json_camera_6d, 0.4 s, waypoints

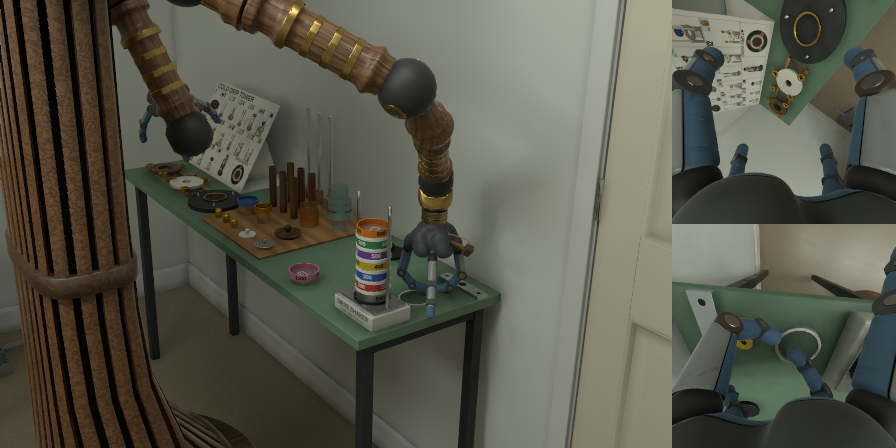R 224 159 2072, 0 93 38, -99 -4 10, 17, tips 0 -18 163, 146 0 158, 0 19 163, -145 0 159. L -457 -280 2572, 9 55 83, 25 79 -55, 195, tips 0 110 179, 110 0 179, 0 -110 179, -110 0 179. Base. Camera 951, 0 -93 -37
{"right": {"position": [0.224, 0.159, 2.072], "rotation": [-0.111, 0.373, -0.921, -0.994, -0.044, 0.102], "gripper": 0.017, "thumb": [0.000, -0.018, 0.163], "index": [0.146, 0.000, 0.158], "middle": [0.000, 0.019, 0.163], "ring": [-0.145, 0.000, 0.159]}, "left": {"position": [-0.457, -0.280, 2.572], "rotation": [0.964, -0.259, 0.062, 0.250, 0.795, -0.554], "gripper": 0.195, "thumb": [0.000, 0.110, 0.179], "index": [0.110, 0.000, 0.179], "middle": [0.000, -0.110, 0.179], "ring": [-0.110, 0.000, 0.179]}, "base": [0.000, 0.000, 0.000]}

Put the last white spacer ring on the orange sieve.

{"right": {"position": [0.224, 0.177, 2.080], "rotation": [-0.113, 0.375, -0.920, -0.994, -0.045, 0.103], "gripper": 0.017, "thumb": [0.000, -0.018, 0.163], "index": [0.146, 0.000, 0.158], "middle": [0.000, 0.019, 0.163], "ring": [-0.147, 0.000, 0.157]}, "left": {"position": [-0.457, -0.280, 2.572], "rotation": [0.964, -0.260, 0.062, 0.250, 0.795, -0.553], "gripper": 0.195, "thumb": [0.000, 0.110, 0.179], "index": [0.110, 0.000, 0.179], "middle": [0.000, -0.110, 0.179], "ring": [-0.110, 0.000, 0.179]}, "base": [0.000, 0.000, 0.000]}
